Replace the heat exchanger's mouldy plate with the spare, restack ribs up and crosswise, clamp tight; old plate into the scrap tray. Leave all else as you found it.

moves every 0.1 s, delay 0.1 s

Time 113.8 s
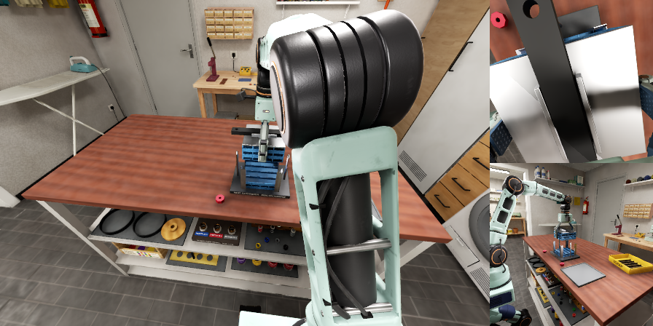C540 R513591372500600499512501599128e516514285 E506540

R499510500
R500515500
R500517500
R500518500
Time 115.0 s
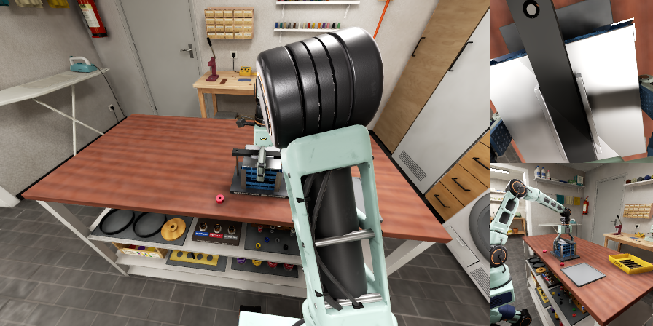C540 R513614373500600499512501599128e513516289 E506540

R501507500
hold
R500500499
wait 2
R500498500
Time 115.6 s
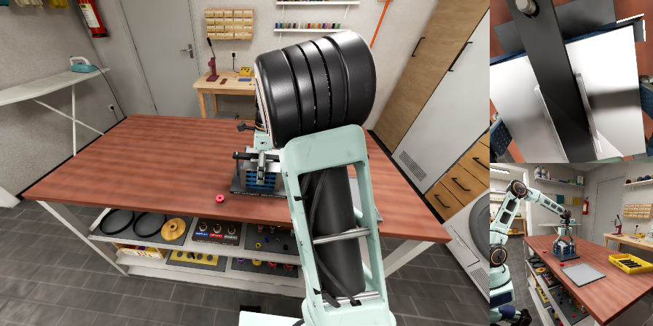C540 R513617373500600499512501599128e513517290 E506540

hold
hold
hold
R500500500500500500510
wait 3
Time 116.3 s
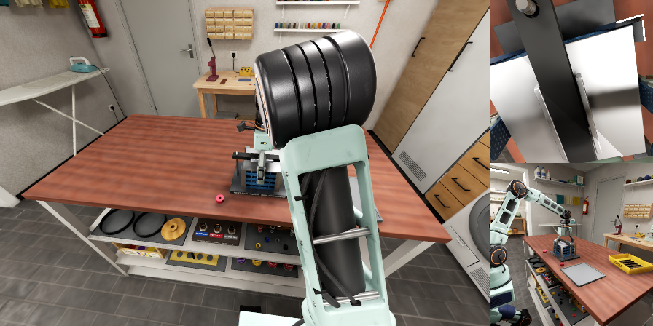C540 R513617373500600499512501599138e513517291 E506540

R500498500
R500490499
R500481499
R500470499
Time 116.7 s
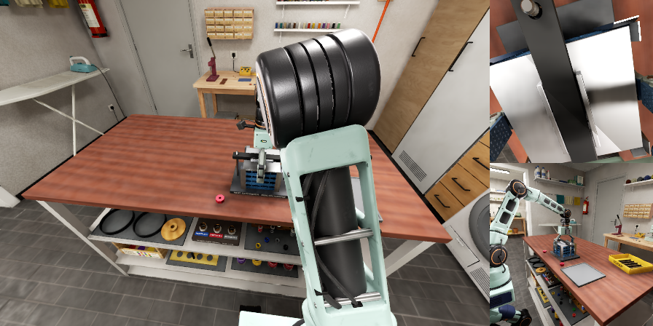C540 R513614373500600499512501599138e513516290 E506540

R500465500
R500463500
R500467500
R500475500
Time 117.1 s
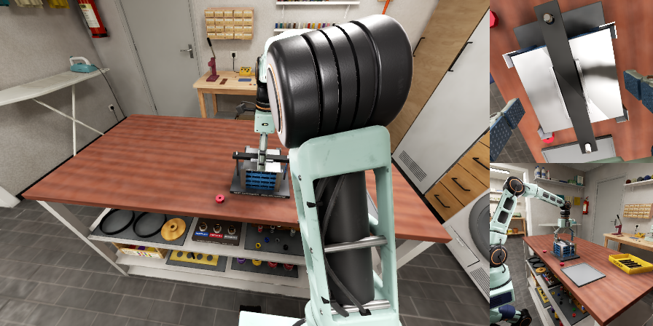C540 R513599373500600499512501599138e515514287 E506540

R500485500
R500494500
hold
hold
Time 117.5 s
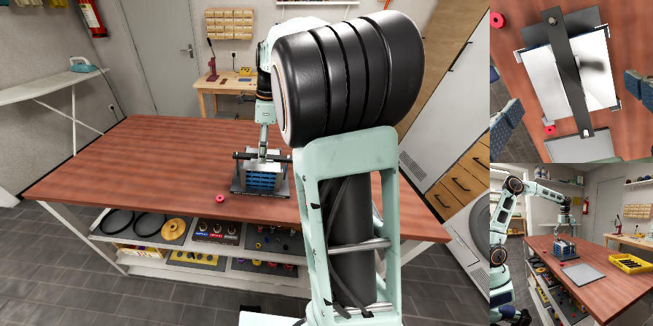C540 R513593373500600499512501599138e516514286 E506540

R500500500
R500500499500499500489
R507499494500492500500
R515498487500481500468
R526496478500469500500
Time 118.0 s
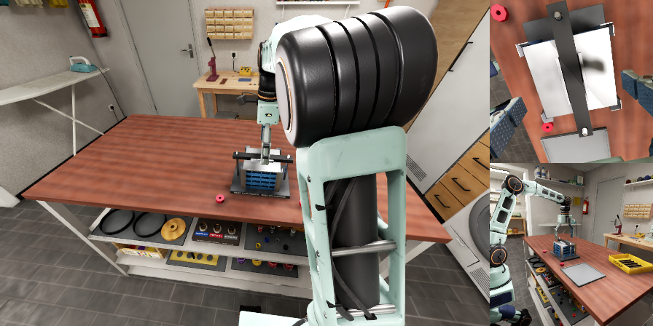C540 R515593371500600499503501600128e517513285 E506540

R533495471500459500461
R538495467500454500500
R540495466500452500468
R539495466500452500500
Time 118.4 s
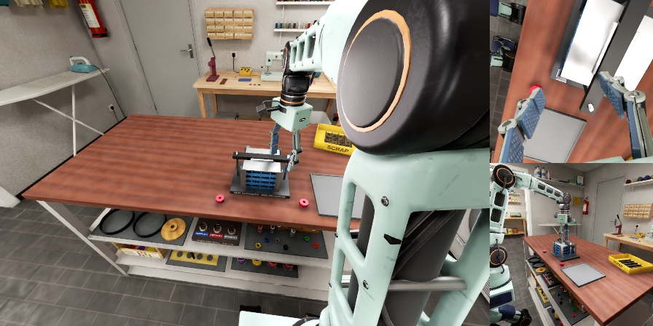C540 R532591356500600500436500577077e529506269 E506540

R538496467500452499472
R533503471499452499500
R526512478499453499496
R516525487499451499500
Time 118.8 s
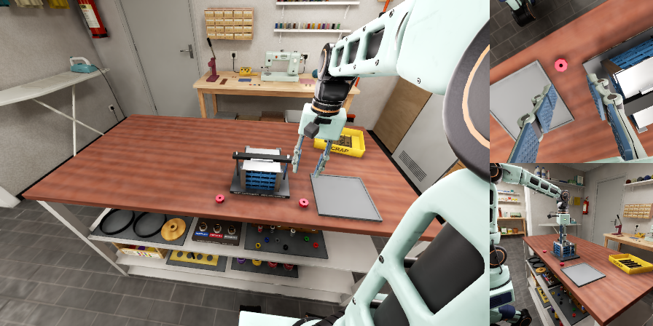C540 R545591345500600500403500524048e534504260 E506540

R507535494500451499500
R502542499500452499500
R501542500500454500500
R500534500500463500500
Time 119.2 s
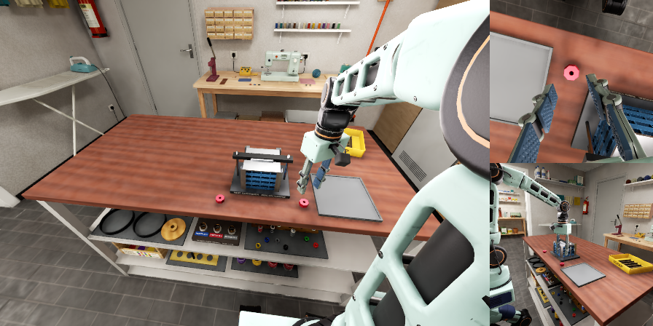C540 R549607342500600500411500454048e535504261 E506540

R500524500500473499500
R500512500500485499500
R500504500500495500500
hold
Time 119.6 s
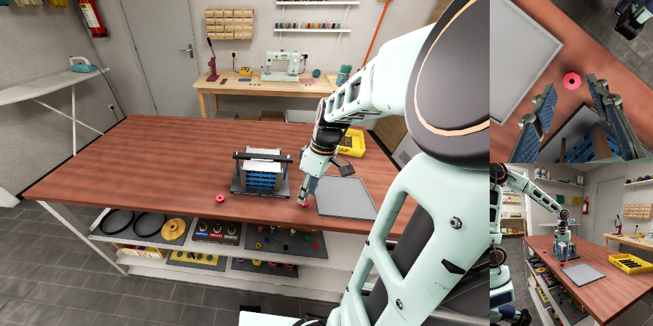C540 R549616342500600499432500426048e533505266 E506540

hold
R500510500
R501519499500501500500
R501521500
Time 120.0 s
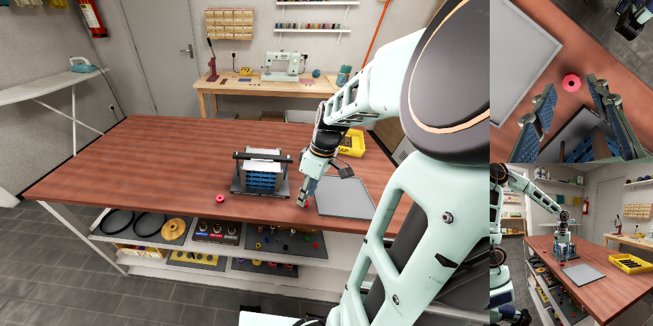C540 R549620342500600499432499427048e533506268 E506540

R500516500501501500474
R500509500
R500502500500500500500
hold
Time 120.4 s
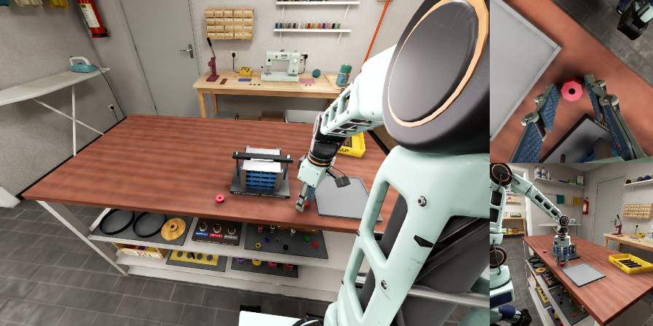C540 R549625342500600500431500427037e533506270 E506540

hold
hold
R500498500
R500488500500497500500
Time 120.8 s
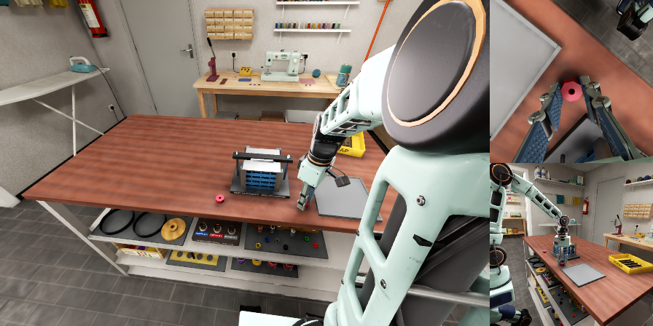C540 R549625342500600499431500427029e533506271 E506540

R500475500500492500500
R500460500500476500500
R500451499500461500500
R500446499500453500500
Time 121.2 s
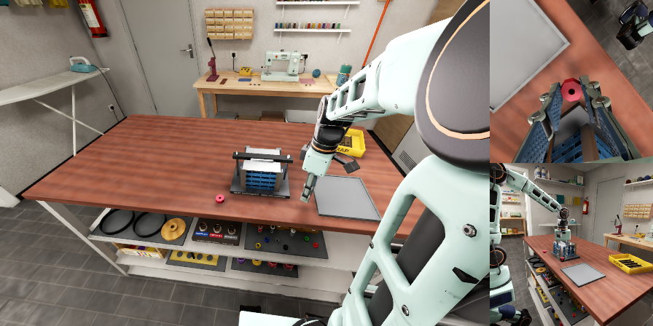C540 R549611342500600500453500412029e534505265 E506540

R499446501499451500500
R497454507499451500500
R493465515500451500500
R487479529500449500500
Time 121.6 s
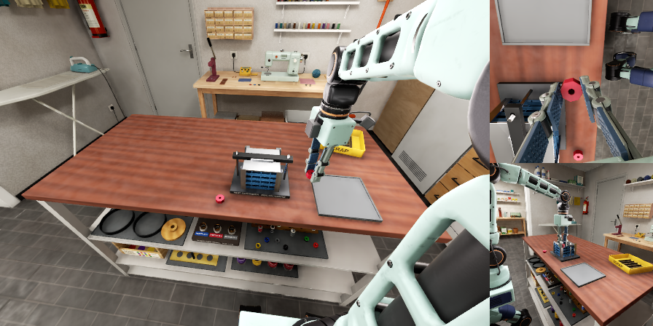C540 R547588345500600500533500406029e535504259 E506540

R482491540500448499500
R480499546500450499500e486510544
R480501545500452500500
R483501536501461501500
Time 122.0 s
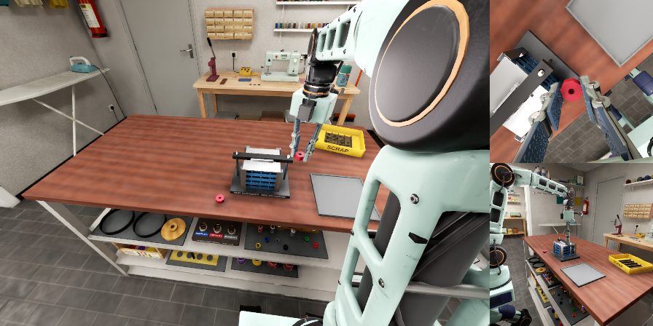C540 R540586361500600499585499447029e531507272 E506540

R489501525501473501500
R495500512501486500500
hold
hold
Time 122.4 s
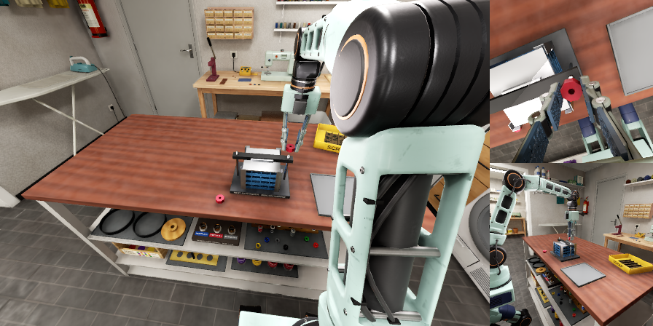C540 R536586370500600499598500478029e529510283 E506540

hold
R500506500
R500513501
R500514501
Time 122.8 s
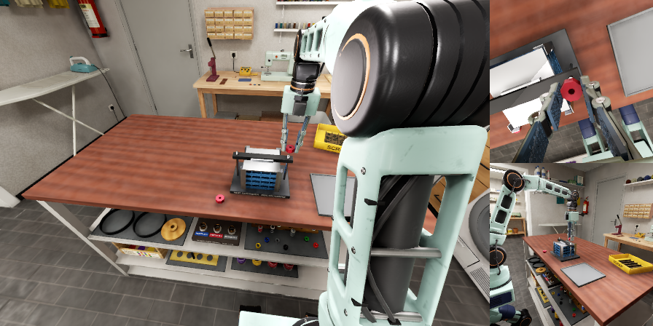C540 R536589370500600499598500478029e529511283 E506540

R500511501
R500508500
R500508500500501500500
R500505500500508500500
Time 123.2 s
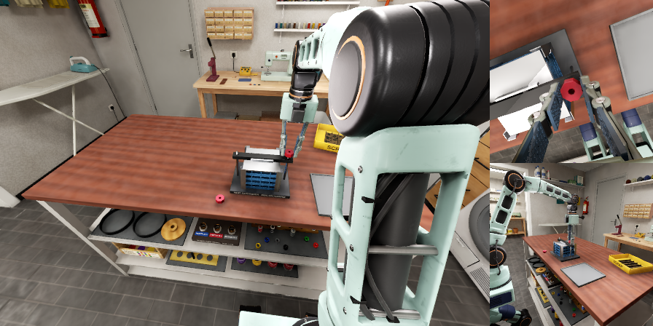C540 R536592370500600500598500478029e529511284 E506540

R500502499500517500500
R500502500500529500500
R500502500500540500500
R499502500500549500500
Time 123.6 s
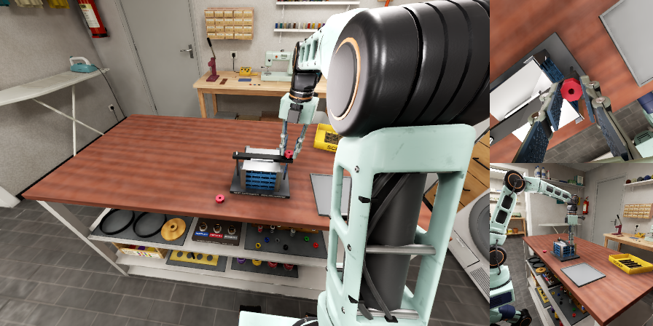C540 R536593371500600500585500448029e528511284 E506540

R499502500500556500500
R499502500500560500500
R499502500500560500500
R499502500500560500500e490501501
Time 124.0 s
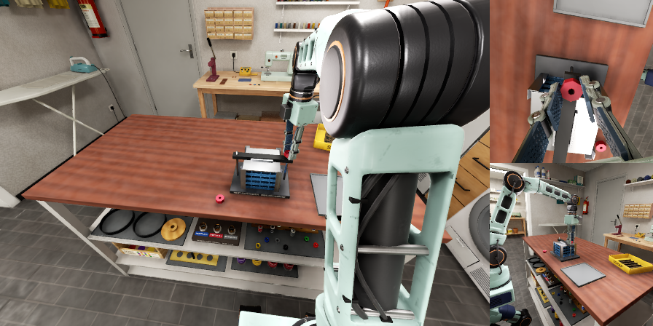C540 R536593370500600500518500402029e526511284 E506540

R498502500500559500500
R498502500500559500500
R498503501500560500500
R499503501500560500500e489503502
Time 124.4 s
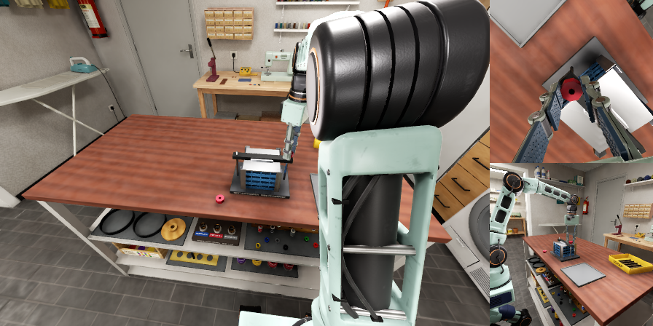C540 R536593370501600499435500424029e523512284 E506540

R499503501500560500500
R499503501500560500500
R499503501500559500500
R499503501500560500500e486504503
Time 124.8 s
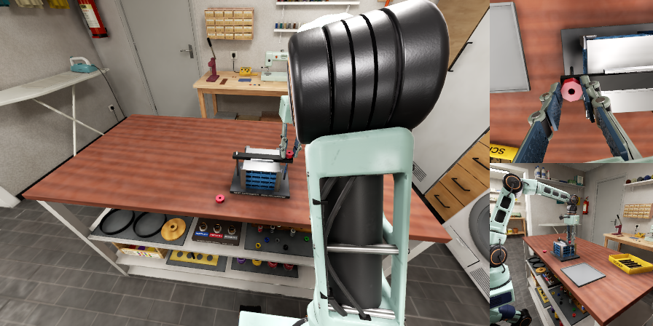C540 R536593370500600499401500513029e518513285 E506540

R499503501500561500500
R500503501500560500500
R500503500500560500500e485506503
R500503500500560500500
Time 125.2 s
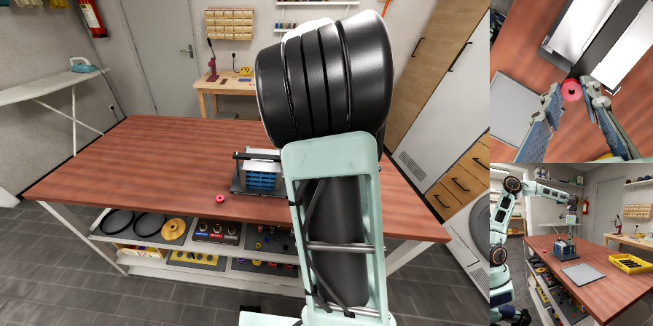C540 R536593370500600499439501580029e514514286 E506540

R500503500500560500500
R500503500500559500500e481509505
R500503499500560500500
R500503499500561500500
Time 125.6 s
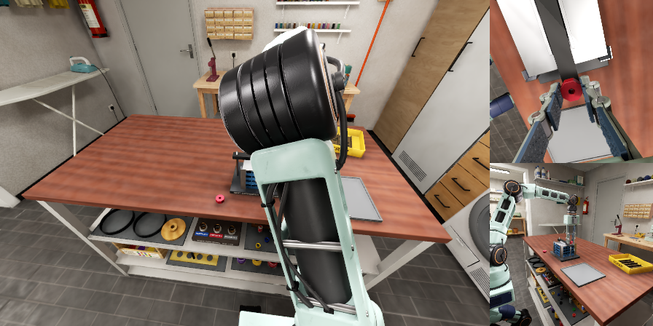C540 R536593370500600499525501597029e506518288 E506540

R500503498500559500500e480513507
R500503498499559500500
R499503498499560500500
R499503498499560500500
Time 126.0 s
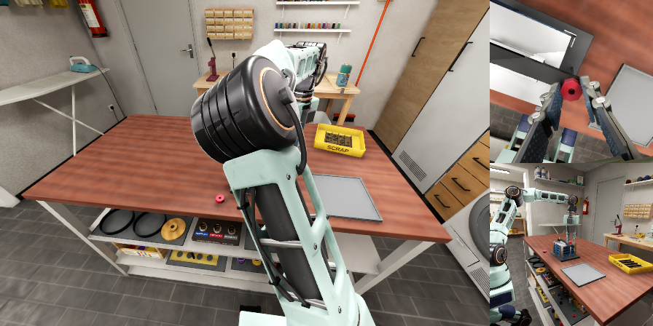C540 R536593370500600500595500531029e496524292 E506540

R499503498499555500500e481518510
R498503498499535500500
R498503498499513500500
hold
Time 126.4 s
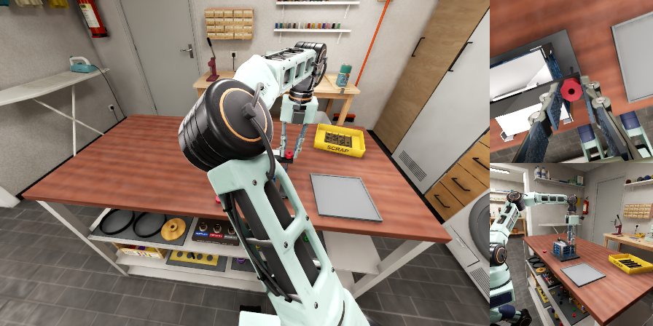C540 R536593370500600500598500479029e492529295 E506540

hold
R500500500500500500500
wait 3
R499500500500500500510
R499500500500500500508
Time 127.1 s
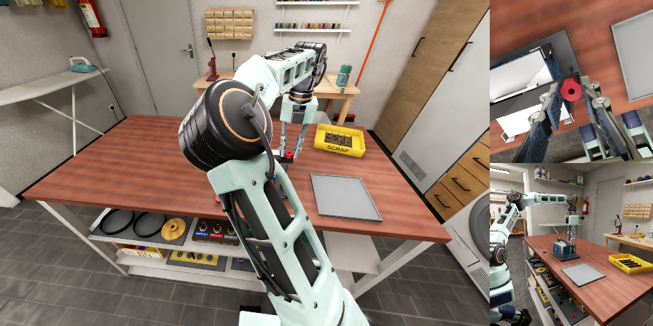C540 R536593370500600500598500478029e492529295 E506540

R500500500
hold
R500500500500499500500
R499501499499480500500
